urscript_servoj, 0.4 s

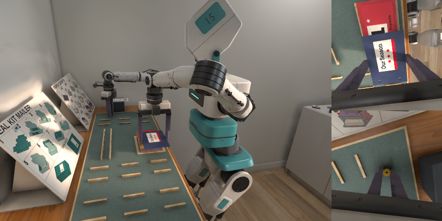R joints 89 40 -82 57 -94 95 -141, 591 -362 24, 0 0 -100, -38 -92 0, 21. L joints 126 33 -113 116 -64 77 165, 375 121 91, 0 1 -100, -100 -3 0, 108. Torso joints 306. Base. Camera 503 885 505, -21 -91 -35, -98 21 3
servoj([1.5504, 0.7041, -1.4392, 0.9941, -1.6489, 1.6635, -2.4631]) # right
rq_move(214) # right
servoj([2.1924, 0.5792, -1.9694, 2.0180, -1.1140, 1.3479, 2.8779]) # left
rq_move(40) # left
set_torso([0.306])
set_base([0.000, 0.000, 0.0000])

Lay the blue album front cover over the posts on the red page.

servoj([1.5505, 0.7044, -1.4389, 0.9950, -1.6485, 1.6636, -2.4624]) # right
rq_move(230) # right
servoj([2.1256, 0.2732, -1.9039, 1.8019, -1.0756, 1.3112, 2.9697]) # left
rq_move(51) # left
set_base([0.000, 0.000, -0.0002])
